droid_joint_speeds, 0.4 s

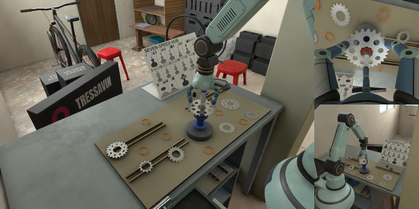R joints 0 22 117 1 37 -70, 431 4 985, 0 1 -100, 35 94 1, 94, tips 0 -54 146, 49 27 147, -48 26 147. Torso joints 319. Base. Camera -4 570 1490, 65 -50 -58, -63 -77 -4

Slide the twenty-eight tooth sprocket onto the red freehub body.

[0.00, 0.05, 0.01, 0.00, -0.06, 0.00, 0.44, 0.000, 0.000, 0.000, 0.000, 0.000, 0.000, 0.000, 0.000, 0.000, 0.000, 0.000, 0.000, 0.000]
